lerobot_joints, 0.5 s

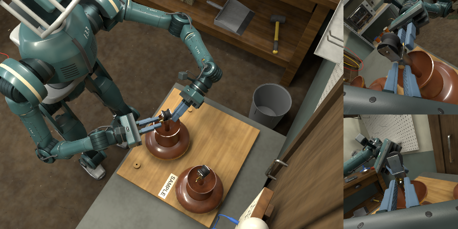R joints 16 14 -16 121 -119 47 -23, 486 -25 217, 58 81 0, 81 -58 -8, 15. L joints 70 31 -60 76 -53 72 -116, 525 27 217, -15 -90 -41, -58 41 -71, 12. Torso joints 406. Camera 856 -452 1365, -27 37 -89, 82 57 0
{"right_j1.pos": 15.8, "right_j2.pos": 14.4, "right_j3.pos": -16.1, "right_j4.pos": 121.3, "right_j5.pos": -119.0, "right_j6.pos": 47.1, "right_j7.pos": -22.6, "right_grip.pos": 14, "left_j1.pos": 70.2, "left_j2.pos": 31.5, "left_j3.pos": -59.8, "left_j4.pos": 75.6, "left_j5.pos": -53.2, "left_j6.pos": 71.6, "left_j7.pos": -115.6, "left_grip.pos": 11, "t1.pos": 405.8}

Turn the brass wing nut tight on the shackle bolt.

{"right_j1.pos": 13.0, "right_j2.pos": 0.3, "right_j3.pos": -7.3, "right_j4.pos": 121.0, "right_j5.pos": -121.1, "right_j6.pos": 59.8, "right_j7.pos": 28.7, "right_grip.pos": 13, "left_j1.pos": 70.1, "left_j2.pos": 31.5, "left_j3.pos": -59.7, "left_j4.pos": 75.7, "left_j5.pos": -53.2, "left_j6.pos": 71.3, "left_j7.pos": -115.5, "left_grip.pos": 0, "t1.pos": 405.8}
